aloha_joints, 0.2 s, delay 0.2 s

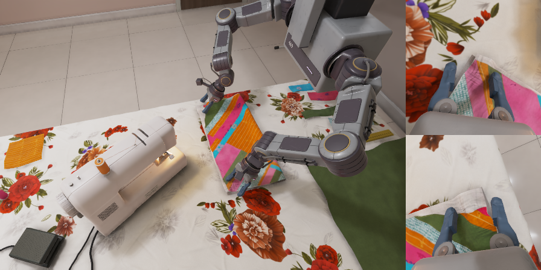R joints 72 24 78 99 62 50 159, 413 -106 26, 52 -3 -85, -5 -100 0, 57. L joints 86 59 55 113 41 46 154, 382 312 27, 50 20 -85, 37 -93 0, 55. Torso joints 318. Base. Camera 566 673 841, -11 -60 -80, -98 19 -1
[1.503, 1.023, 0.964, 1.967, 0.710, 0.796, 2.689, 0.77, 1.250, 0.427, 1.370, 1.720, 1.078, 0.867, 2.780, 0.79, 0.318, 0.000, 0.000, 0.000]

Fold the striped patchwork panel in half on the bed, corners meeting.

[1.740, 1.255, 0.990, 2.213, 0.877, 0.688, 2.529, 0.99, 1.406, 0.542, 1.448, 1.995, 1.260, 0.745, 2.803, 0.99, 0.318, 0.000, 0.000, 0.000]
